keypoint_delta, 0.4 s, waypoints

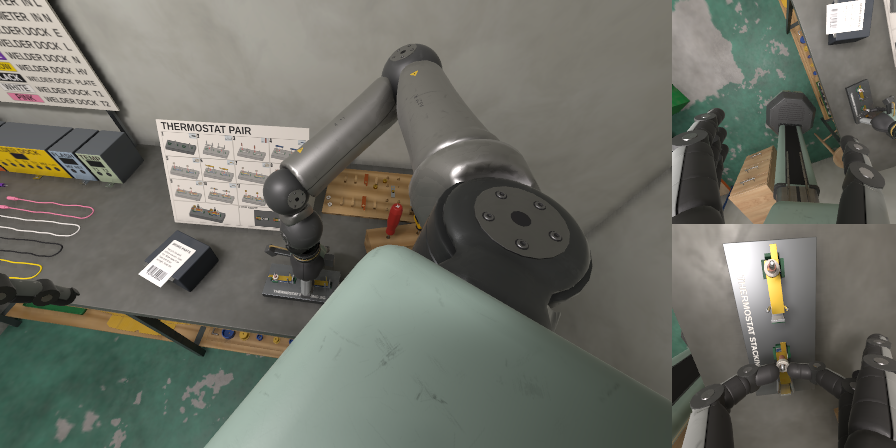R -59 622 309, 1 100 7, 14 -7 99, 7, tips 0 -14 129, 23 93 137, 0 11 131, -23 86 141. L -334 268 55, 0 100 0, 62 0 79, 126, tips 0 76 145, 23 -74 147, 0 -74 147, -23 -74 147. Base. Head -52 52. Camera 670, 0 79 61, 100 0 0

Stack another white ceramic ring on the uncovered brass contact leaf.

R500504498501500509499500496t500503498i500501500m500496498r500500500 L500500500500500500500500500 B500500500
